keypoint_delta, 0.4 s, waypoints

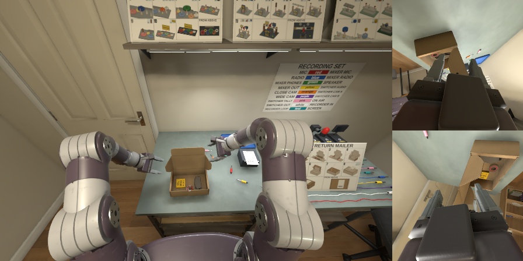R 83 562 484, -53 79 31, 7 41 -91, 80. L -210 642 449, 56 77 31, 8 -42 90, 60. Base. Head -4 40. Camera 796, 0 64 77, 100 0 0

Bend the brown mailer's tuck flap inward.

R416506498502496504501500506 L499500500501500500500500500 B500500500
